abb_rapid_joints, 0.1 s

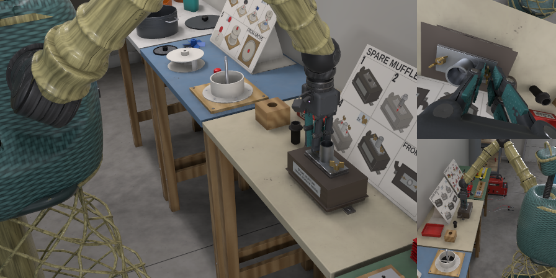R joints 144 29 9 113 -48 -40 30, 672 -332 115, 0 0 -100, 0 100 0, 17. Torso joints 662. Base. Camera 44 -1318 812, 28 82 -50, 93 -37 -7
MoveAbsJ [143.6,29.5,9.1,113.4,-48.3,-40.5,29.6], vmax, fine, tool0;
g_MoveTo 17.0;
Set_torso [662.0];
Set_base [0.0,0.0,0.0];

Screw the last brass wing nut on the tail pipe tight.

MoveAbsJ [143.7,30.8,10.4,113.5,-50.0,-42.0,24.7], vmax, fine, tool0;
